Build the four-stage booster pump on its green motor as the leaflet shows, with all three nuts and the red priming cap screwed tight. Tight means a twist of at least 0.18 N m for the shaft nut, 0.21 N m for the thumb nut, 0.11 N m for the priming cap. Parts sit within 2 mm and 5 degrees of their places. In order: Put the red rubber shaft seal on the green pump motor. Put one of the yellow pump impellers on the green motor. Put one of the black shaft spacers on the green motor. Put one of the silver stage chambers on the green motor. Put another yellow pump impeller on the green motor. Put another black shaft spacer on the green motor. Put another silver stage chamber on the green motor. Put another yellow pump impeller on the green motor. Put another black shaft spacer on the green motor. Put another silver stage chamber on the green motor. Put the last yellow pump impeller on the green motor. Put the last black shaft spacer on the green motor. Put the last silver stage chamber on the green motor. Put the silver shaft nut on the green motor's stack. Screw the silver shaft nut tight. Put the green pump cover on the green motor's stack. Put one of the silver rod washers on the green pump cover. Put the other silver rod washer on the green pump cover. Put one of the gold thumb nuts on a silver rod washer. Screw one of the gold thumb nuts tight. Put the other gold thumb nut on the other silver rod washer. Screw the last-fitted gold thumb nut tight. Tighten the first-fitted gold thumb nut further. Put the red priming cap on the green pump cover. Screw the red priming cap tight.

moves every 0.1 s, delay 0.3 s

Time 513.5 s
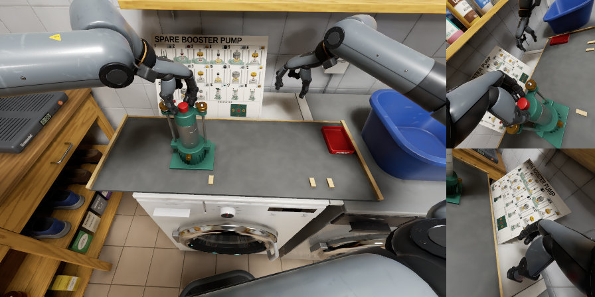C551 R556599389501600500427500568067t516505624i527588625m506589625r487541567e610560293 L473581347500600499443499418031t517477624i526430625m506430625r487460567e389527270 E488552

L501499501500452501500
L501499501500452501500
L501500500500452502500e539490525
L500500500500460502500
L500499500500479502500
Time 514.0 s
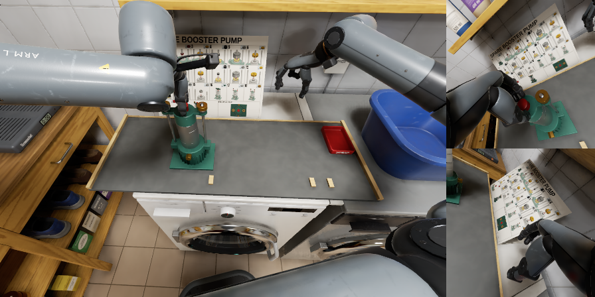C551 R556599389501600500427500568067t516505624i527588625m506589625r487541567e610559293 L473581347501600500526499403031t517477624i526430625m506430625r487460567e399522278 E488552

L500500499500494501500
L499500499
hold
Lt500494500i500504500m500505500
Lt500493500i500505500m500506500
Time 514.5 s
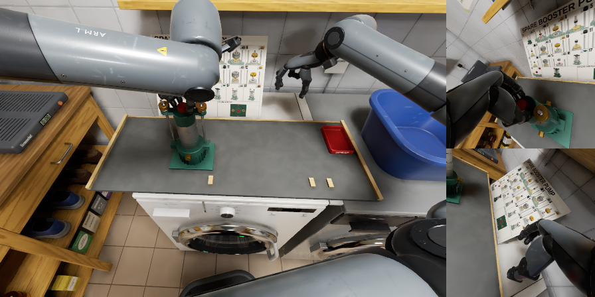C551 R556600389500600500427500568067t516505624i527588625m506589625r487541567e610560292 L473581347500600501573500431031t517477624i526430625m506430625r487460567e411520286 E488552

Li500505500
Lt500499500i500505500m500506500
Li500505500m500506500
Lt500500499i500505500m500501499
L500500500500502500500t500491498i500502499m500503498
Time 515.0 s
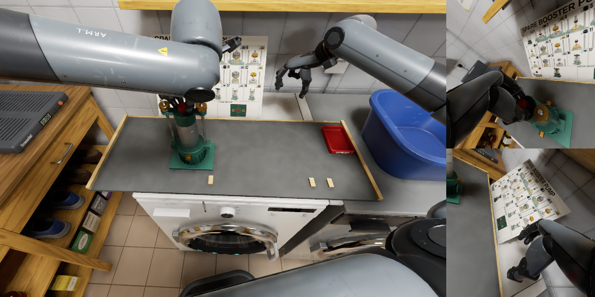C551 R556599389500600500427500568067t516505624i527588625m506589625r487541567e610560292 L473581347500600501572500431022t517473624i525434625m506435625r487460567e411520286 E488552

L500500499500507500500t501484496i500504498m500505497r500500497
L500500499500516500500t502478494i499507498m500509497
L500500499500530499500i499508498r500500497
L499499499500541499500i499508497m500509496r500500497e467505478
L499499499500545499500t501481494m500510496r500500497
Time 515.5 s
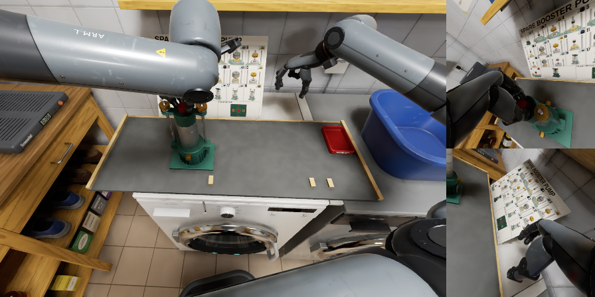C551 R556599389500600500427500568067t516505624i527588625m506589625r487541567e610560292 L473581347500600500569501428018t517472624i525437625m506437625r487460566e410520286 E488552

L499500499500545499500i499509497r500500497
L499499499500545499500r500500497e474509478
L499499499500545499500
L499500499500544499500r500499497
L499500499500544499500
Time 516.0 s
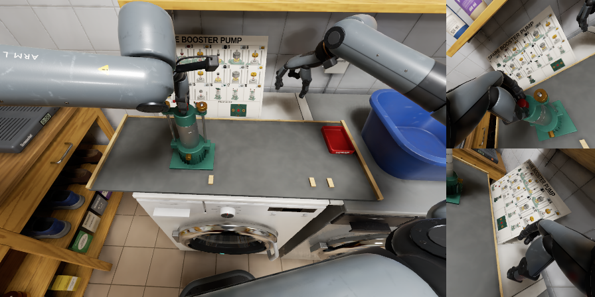C551 R556599389500600500427500568067t516505624i527588625m506589625r487541567e610559292 L473581347500600500505500400017t518471624i525437624m506437625r487460561e395524276 E488552

L499500499500544499500
L499499500500538499500t500482495r500499499
L500499500500521499500
hold
hold
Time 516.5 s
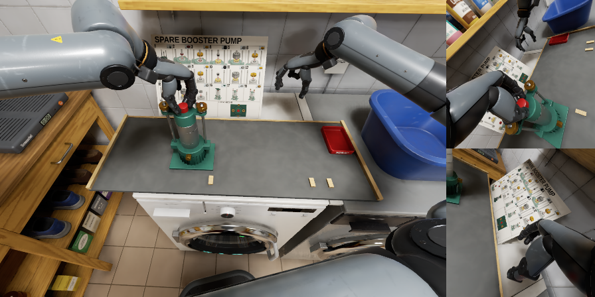C551 R556600389500600500427500568067t516505624i527588625m506589625r487541567e610560292 L473582347500600500429500429016t518470623i525437625m506437625r487459557e388528270 E488552

Lt500485495i499508497m500509496r500499500
Lt500493498i500503499m500504498
Lt500501500i500499500m500499500r500501500
Lr500501500
Lt500501500i500498500m500498500
Lt500502500i500498500m500498500
Lt500504500i500496500m500495500r500500501
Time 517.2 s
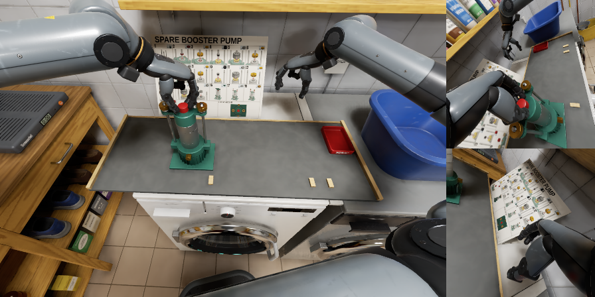C551 R556600389501600500427500568067t516505624i527588625m506589625r487541567e610560292 L473582347500600500418500443020t517472624i525435625m506435625r487458557e388530271 E488552

Lt500505500i501494500m500494500r500501505
Li500496500m500496500r500502506
Lt500501500r500502506
L500500499500499500500r500500505
L499500500500486500500e500491495
L499500500500469501500r500499502
L500500499500459501500m500500499r500500501
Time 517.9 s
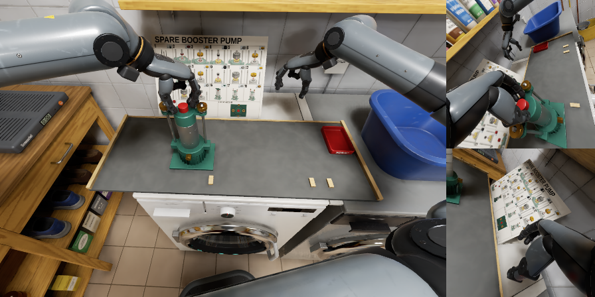C551 R556600389501600500427500568067t516505624i527588625m506589625r487541567e610560293 L473581347500600500418500443031t517477624i526429625m506429625r487460563e388530271 E488552

L501500499500456500500r500500501
L501500500500454500500
L501500501501453501500e520490517
L501500501501453501500
L501500501500452501500e531488524
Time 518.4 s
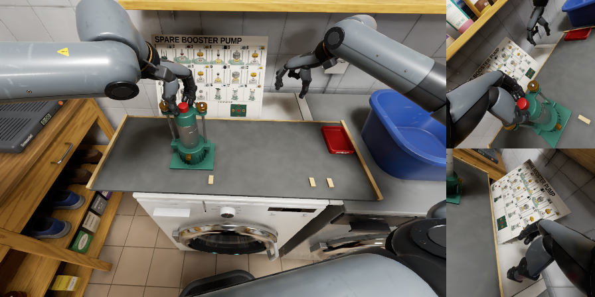C551 R556599389501600500427500568067t516505624i527588625m506589625r487541567e610560293 L473581347500600499460499408031t517477624i526429625m506429624r487460566e390525270 E488552

L500500501500452501500
L500500501500452502500
L500500500500463502500e532495519
L501500500500482501500
hold
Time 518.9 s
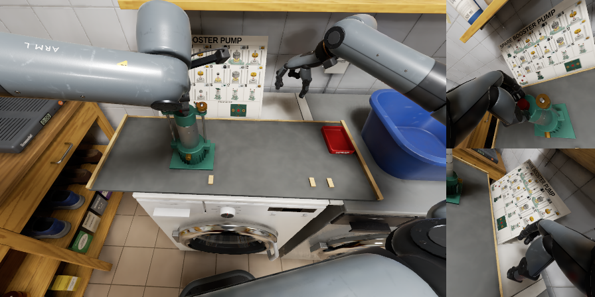C551 R556599389501600500427500568067t516505624i527588625m506589625r487541567e610559293 L473581347501600500546500411031t517477624i526429625m506429624r487460567e404520281 E488552

hold
hold
hold
Lt500496499i500502500m500502500
Lt500494499i500505500m500504500
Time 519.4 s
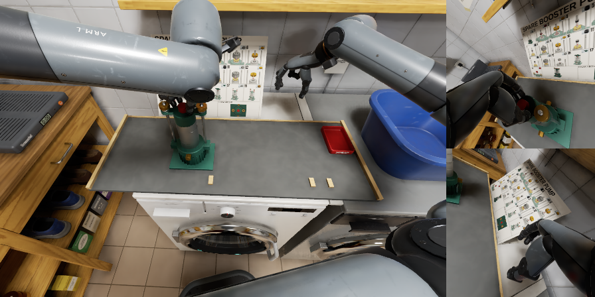C551 R556599389501600500427500568067t516505624i527588625m506589625r487541567e610560293 L473581347500600501573500432031t517477624i526429625m506429624r487460567e412519286 E488552

hold
Lt500501500i500505500m500504500
Li500505500m500505500
Li500505500
L499500499i500505500m500505500
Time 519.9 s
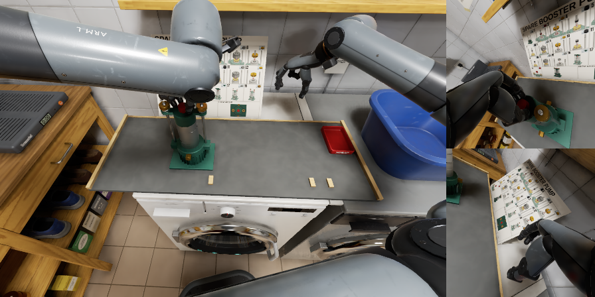C551 R556599389501600500427500568067t516505624i527588625m506589625r487541567e610560293 L473581347500600501573500431024t517474623i525433625m506432624r487460567e412519286 E488552

Li500500499m500505500
L500500499500501500500i500499500m500505500
L500500498500506500500t500498500i500502500m500501500
L500500499500513500500t500492499i499506499m500503498r500500499
L500500499499526499500t501486497i499509498m500505497r500500497
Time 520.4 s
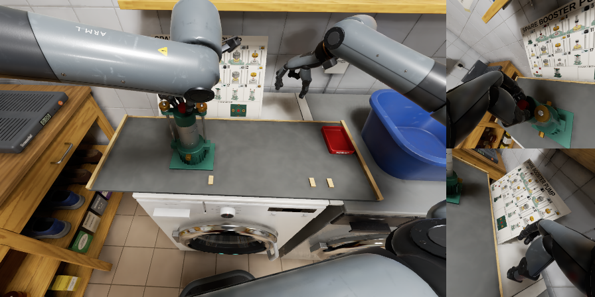C551 R556600389501600500427500568067t516505624i527588625m506589625r487541567e610560292 L473581347500600501573500431021t517476623i525437625m506438625r487460567e412519286 E488552

L501500499499538499500t501486497i499509497m500506497e470505481
L500500499500544499500r500500497
L500500499500545499500t501486496i499509497m500506497r500500497
L500500499500545499500t501484495i499510496m500507497r500500497e473509478
L500500499500545499500i499511496r500500497
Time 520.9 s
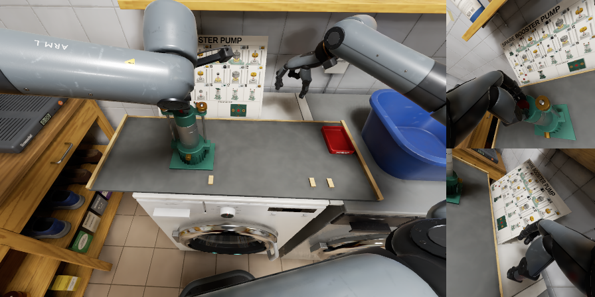C551 R556599389500600500427500568067t516505624i527588625m506589625r487541567e610559292 L473581347500600500535500406018t517473623i525438625m506439624r487460564e403520281 E488552

L500500499500545499500r500500497
L500500499500544499500
L500500499500543499500r500499498
L500500499500541499500
L500499499500527498500e501505504
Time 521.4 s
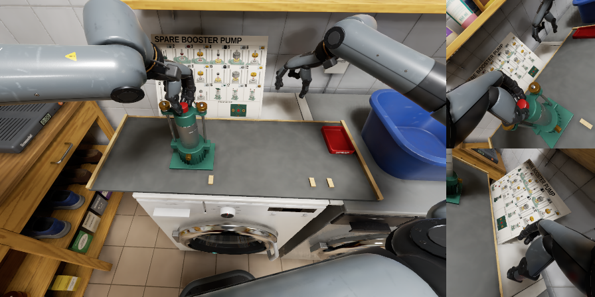C551 R556599389500600500427500568067t516505624i527588625m506589625r487541567e610560292 L473582347499600499453499412017t518472623i525438625m506439624r487459559e390525271 E488552

L500499500500510499500r500499499
Lt500487497i499509498m500506498
L500499499500500500500t500490498i499508498m500504499r500499499
Lr500499499
Lt500491498i500506498
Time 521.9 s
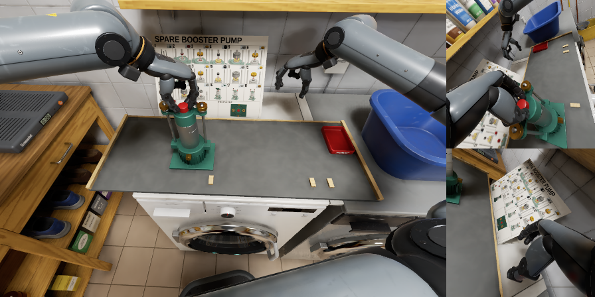C551 R556599389501600500427500568067t516505624i527588625m506589625r487541567e610560292 L474581347500600500417500444017t518472623i525439624m506439624r487458557e389528271 E488552

Lt500496499i500502499m500502499
Lt501500500i500499500m500499500r500501501
Lt500501500i500499500m500499500
Lt500502500i500498500m500498500
L500500500t500502500i500498500m500498500
Lt500505500i501494500m500494500r500500501
Lt500504500i501493500m500494500r500501505
Lt500501500r500501505
Li500498500r500501506
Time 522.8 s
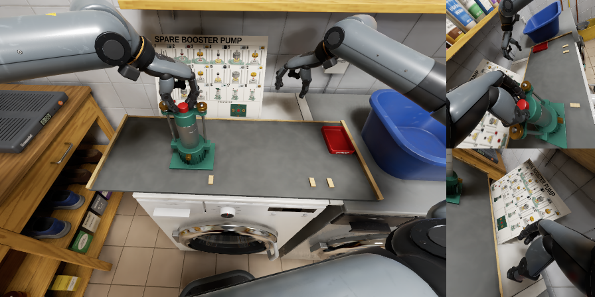C551 R556599389501600500427500568067t516505624i527588625m506589625r487541567e610560293 L473581347500600500417500444023t517475623i525436625m506436625r487458557e389528271 E488552

L500500500500498500500r500501505
L500500500500485500500i500499500
L500500500500469501500
L500499499500461500500r500500501
L501499499501459500500
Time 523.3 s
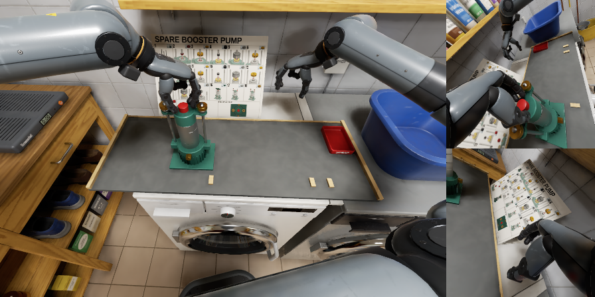C551 R556599389501600500427500568067t516505624i527588625m506589625r487541567e610560293 L473581347500600500418500443031t517478623i526430625m506430625r487459564e389528271 E488552

L501500500501458501500
L501500500500458501500
L500500500500458500500e521490517
L500500500501461501500
L500499500501475501500
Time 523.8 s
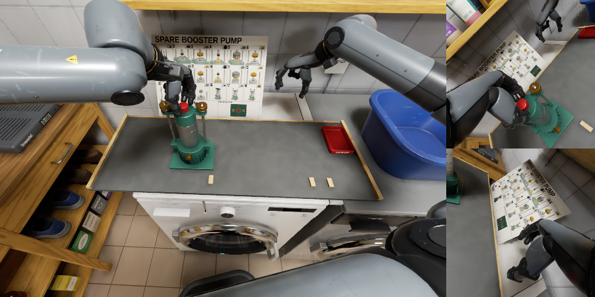C551 R556599389501600500427500568067t516505624i527588625m506589625r487541567e610560293 L473581347500600500473500404031t517477623i526429625m506430625r487460567e392523272 E488552

L500500500500490501500
hold
hold
Lt500498500i500503500m500503500
Lt500495500i499506500m500505500
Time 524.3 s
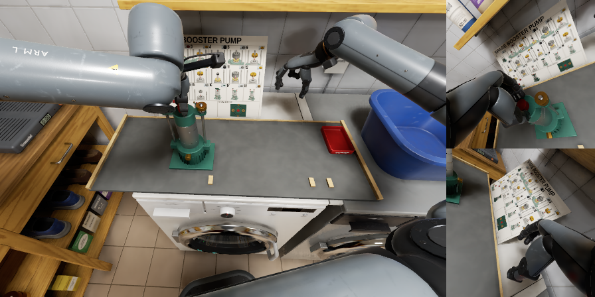C551 R556599389500600500427500568067t516505624i527588625m506589625r487541567e610560293 L473581347500600501527501404031t517477623i526429625m506430625r487460567e400520278 E488552

Lm500505500
Lt500496500i499506500m500505500
Lt500497500i499506500m500505500
Lt500502500i500502500m500505500
Lt500498499i500503499m500501499
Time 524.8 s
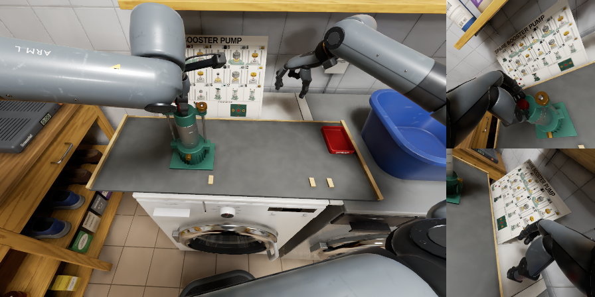C551 R556599389501600500427500568067t516505624i527588625m506589625r487541567e610560293 L473581347500600500527500404023t517474623i525434625m506434625r487460567e400520278 E488552

Lt500490498i500506498m500503498r500500498
Lt501483496i499509497m500506497r500500497
hold
L500499499500501500500t502484496i499510497m500508497r500500497
L500499499500506500500r500500497
L500500499500513499500
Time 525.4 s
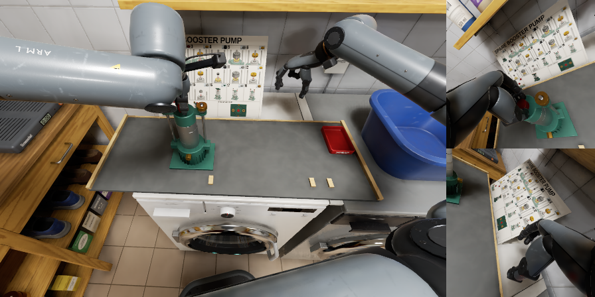C551 R556599389501600500427500568067t516505624i527588625m506589625r487541567e610560292 L473581347500600500527500404018t517472623i525437625m506437624r487460565e400520278 E488552

L500500499500528499500t502484495i499511497r500500497
L500500499500542500500t501483495e477507480
L500500498500548500500m500508497r500499497
L499500498500548499500
L499500499500546499500
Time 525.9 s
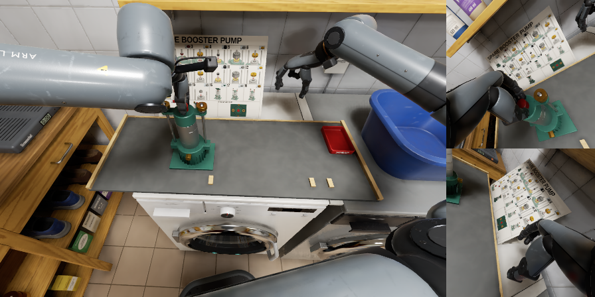C551 R556599389500600500427500568067t516505624i527588625m506589625r487541567e610560292 L473582347500600500505500400017t517471623i525437625m506438624r487460561e395522275 E488552

L499500499500544499500i499512496m500509496r500499498
L500500499500534499500e497520507
L500500499500516499500
L500499499499504500500
L500499499
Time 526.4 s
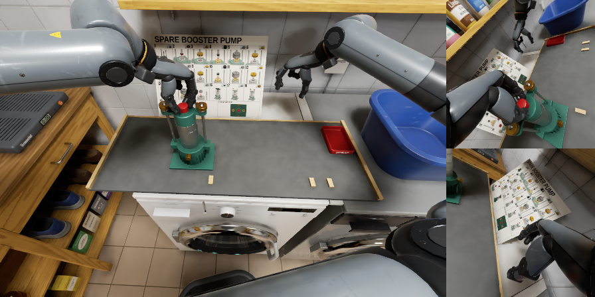C551 R556599389500600500427500568067t516505624i527588625m506589625r487541567e610560292 L473582347500600500426500432017t517471623i525437625m506437625r487459558e389527270 E488552

L500499499500500500500
hold
Lt500491498i500505499m500504499
Lt500501500i500501500m500501500
Li500499500m500499500
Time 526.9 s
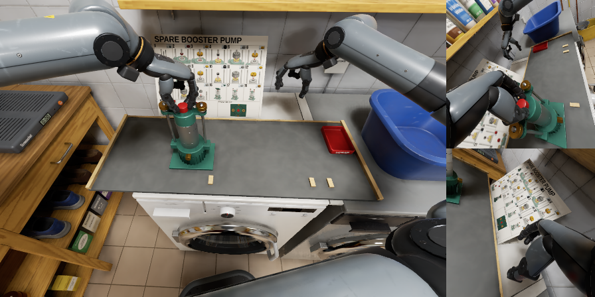C551 R556599389501600500427500568067t516505624i527588625m506589625r487541567e610559292 L473582347500600500418500443017t517471623i525437625m506438624r487458556e388530271 E488552

Lt500502500i500499500m500499500
Lt500502500i500498500m500498500
Lt500503500i500498500m500497500
Lt500505500i501493499m500493499r500501504
Lt500503500i501495499m500493499r500502506
Lm500496499r500501508
Lt499500500
L500500500500490500500m500501500r500500504
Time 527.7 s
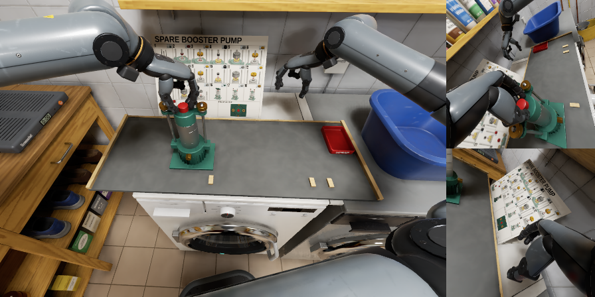C551 R556599389501600500427500568067t516505624i527588625m506589625r487541567e610559293 L473581347501600500418500443026t517476623i525433625m506433625r487458557e388530271 E488552

L500500500500473501500
L500500500500461501500
L501499500500457500500r500500501
L501500500501455500500
L501500501501454501500e517490515
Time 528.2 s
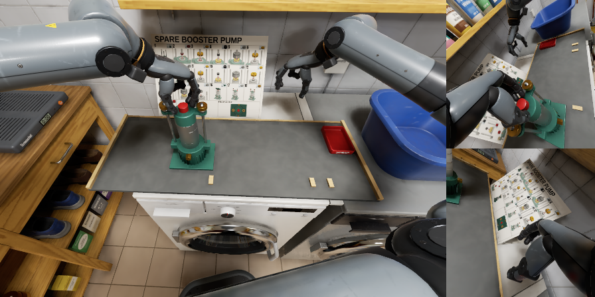C551 R556599389501600500427500568067t516505624i527588625m506589625r487541567e610559292 L473581347500600500429500429031t517477623i526429624m506429624r487460566e388528270 E488552

L500500501501461501500
L500499501501479501500
hold
L499500500500499500500
hold
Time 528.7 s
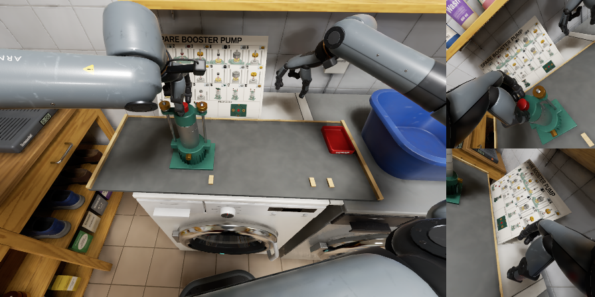C551 R556599389501600500427500568067t516505624i527588625m506589625r487541567e610559292 L473581347500600500502500400031t517477623i526429624m506429624r487460567e394524275 E488552

hold
Lt500496500i500504500m500504500
Lt500495500
Li500504500m500504500
Lt500496500i500504500m500504500
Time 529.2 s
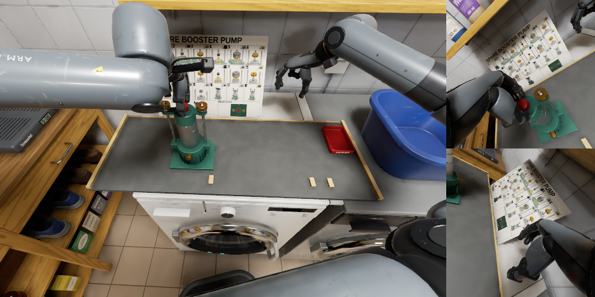C551 R556599389501600500427500568067t516505624i527588625m506589625r487541567e610559293 L473581347500600501508501400031t517477623i526429624m506429624r487460567e396523276 E488552

Lt500501500i500504500m500504500
Li500504500m500504500
L500500500i500499500m500504500
Lt501495499i500502499m500501499
Lt502479494i499509497m500507496r500500498
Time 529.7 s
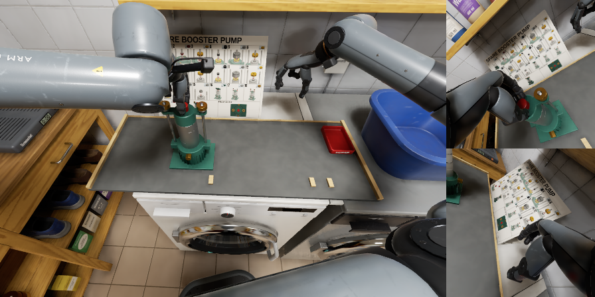C551 R556599389501600500427500568067t516505624i527588625m506589625r487541567e610559293 L473581347500600501507501400021t517473624i525435625m506435624r487460567e395523276 E488552

Lt503472491i499513496m500511495r500500497
Lt503474491i499513496
L500499500500501500500t503473490i499514495m500512495r500500497
L500499500499507500500i499515495r500500497
L500500500499520500500t504472489m500513494
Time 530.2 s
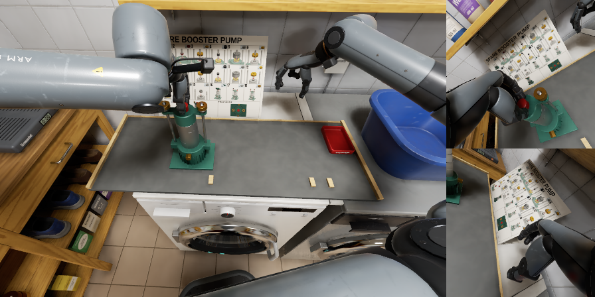C551 R556599389501600500427500568067t516505624i527588625m506589625r487541567e610559293 L473581347500600501507501400017t516471623i525436624m506438623r487460564e395523276 E488552

L500500500500530499500t504470488i499516494r500500497e486505487
L500500500500534499500t504468486i499517493m500514493
L501500500500534500500t504465484i498520493m500515493r500499497
L502500500500534500500t503463482i498521491m500516492
L502500500500535499500i498521492r500499498
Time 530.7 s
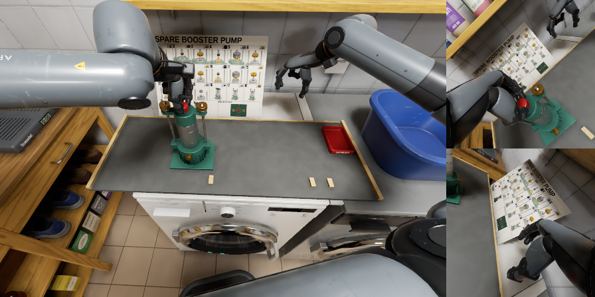C551 R556599389501600500427500568067t516505624i527588625m506589625r487541567e610560293 L473581347500600500475500403016t518470623i525436624m506439623r487460560e392525273 E488552

L502500499500535499500m500515493r500499498
L502499499501530500500t498464482m500514493e501506505
L503499498500517500500
Lt495464483i498523491m500512494r500499500
hold
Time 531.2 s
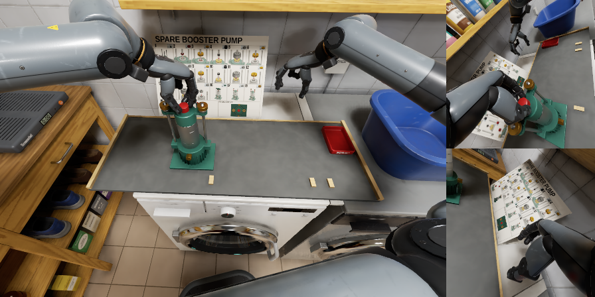C551 R556599389501600500427500568067t516505624i527588625m506589625r487541567e610560292 L473582348501600500423500436014t525469623i525435625m506441623r487458557e389529270 E488552

L504499497
Lt497477492i499514495m500507497
Lt500496499i500503499m500501499
Lt501501500i500499500m500499500
Lt501501500i500499500m500498500
Lt500501499i500498500m500497500
Lt500501499i500497500m500497500
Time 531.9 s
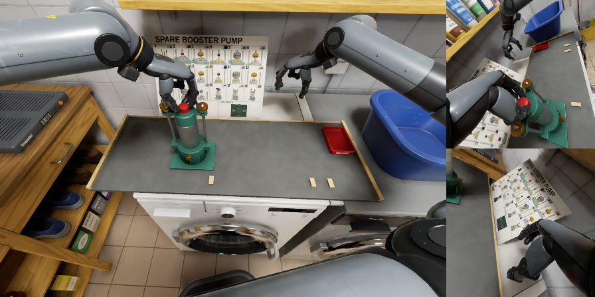C551 R556600389501600500427500568067t516505624i527588625m506589625r487541567e610560292 L473582348501600500418501443016t523471623i525434625m506442622r486457557e389530271 E488552

Lt498505500i501493500m500491501r500502503
Lt496512500i501488500m500483501r500502506
L499500500t495511501m500483501r500502507
Lt496507500i501488500m500491500r500501506
R500500500 Lt498502500i501490500m500498500r500500504
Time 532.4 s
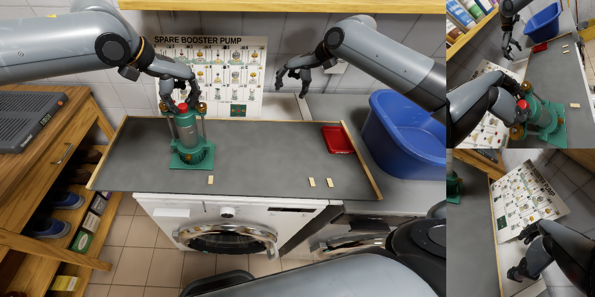C551 R556600389501600500427500568067t516505624i527588625m506589625r487541567e610560293 L473582347500600500417500444027t522476623i526431624m506434623r487458558e389530272 E488552

R501500500 Lt499500500i501491500
Lm500501501r500500502
hold
L501496499
L501485499i500498500
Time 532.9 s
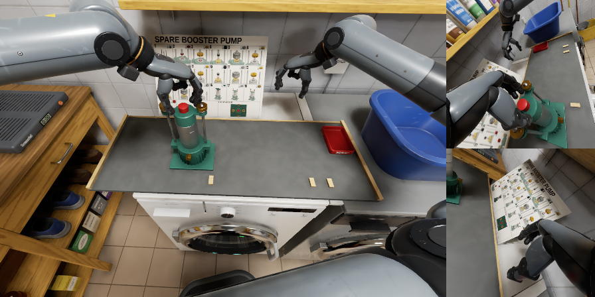C551 R556600389501600500427500568067t516505624i527588625m506589625r487541567e610560292 L473582347501600500417500444048t517485623i527420624m506421624r487459566e389530271 E488552

L499475496i500499500
L493469489i500502500
L485469481i500504500
L479472474499500500500i500504500
L475477469i500503500e485491465
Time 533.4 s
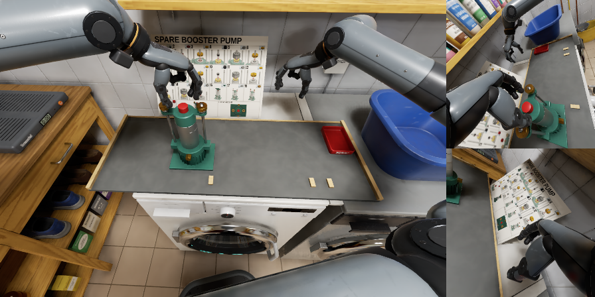C551 R556600389500600500427500568067t516505624i527588625m506589625r487541567e610560292 L473574346500600500417500444049t517485623i527417624m506422625r487460567e389528271 E488552

L473482466
L474487465
L475493466
L478500471
L484509480
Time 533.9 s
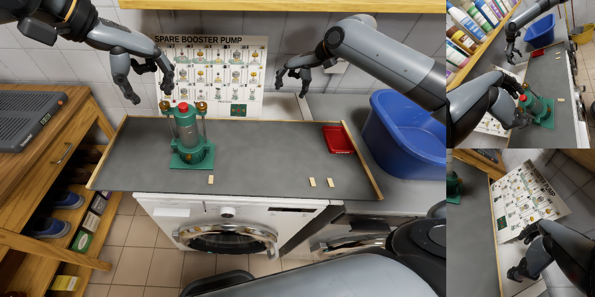C551 R556599389500600500427500568067t516505624i527588625m506589625r487541567e610560293 L461561331501600500417500444046t517485623i526422624m506422625r487460567e381524254 E488552

L491513489
L497508496
L500503500
hold
hold
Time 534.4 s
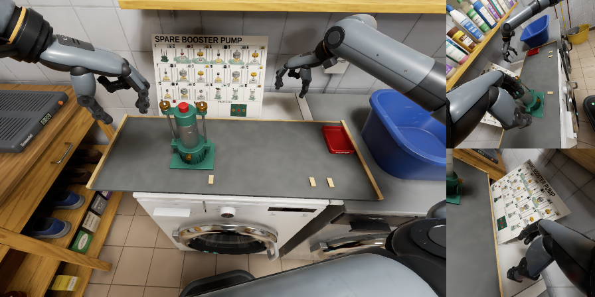C551 R556599389501600500427500568067t516505624i527588625m506589625r487541567e610559293 L452563319501600499417500444046t517485623i526422624m506422625r487460567e377525238 E488552

hold
hold
hold
hold
hold
